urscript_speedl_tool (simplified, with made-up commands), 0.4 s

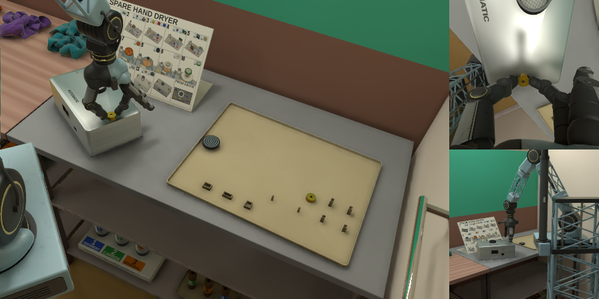R -249 840 939, 0 100 0, 86 0 51, 20, tips 0 -24 175, 30 108 170, 0 20 178, -30 108 170. Base. Camera 1823, 7 72 69, 100 -9 0

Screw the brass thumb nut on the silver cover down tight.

speedl(in_tool([0.001, -0.002, 0.000, 0.00, 0.00, 0.28]), a=5)
rq_move(244)
set_thumb([0.000, -0.004, 0.000])
set_index([0.000, 0.007, -0.006])
set_middle([0.000, 0.004, 0.001])
set_ring([0.000, 0.007, -0.006])
set_base([0.000, 0.000, 0.000])
